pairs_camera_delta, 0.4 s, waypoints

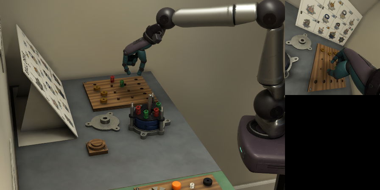R -32 -86 1690, -1 88 48, -100 -5 7, 12, tips 15 28 125, 15 66 125, 6 43 74, -10 40 66, -22 39 60. Base. Camera 844, 3 -88 -48

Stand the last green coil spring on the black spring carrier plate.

position x=-46 y=-12 z=+92 rotation rx=+0.5 ry=-13.4 rz=-6.4 grip=+1 thumb thumb_x=+0 thumb_y=+0 thumb_z=+0 index index_x=+0 index_y=+0 index_z=+0 middle middle_x=+0 middle_y=+0 middle_z=+0 ring ring_x=+0 ring_y=+0 ring_z=-1 little little_x=+0 little_y=+0 little_z=+0 | base forward=+0 left=+0 turn_left=+0.0
